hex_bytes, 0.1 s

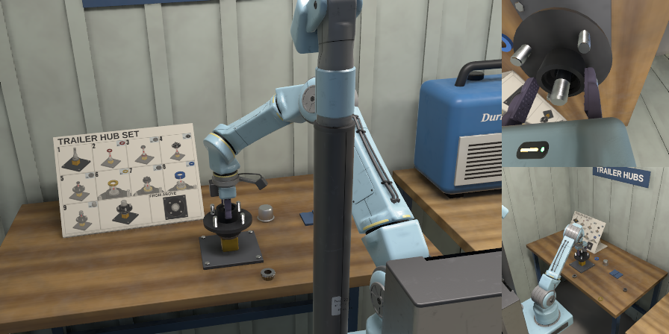R -87 659 1247, 0 100 0, 17 0 -98, 67. Base. Camera 791, -2 39 92, 100 4 0

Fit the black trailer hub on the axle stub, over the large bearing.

80781B72D800800800120800800800
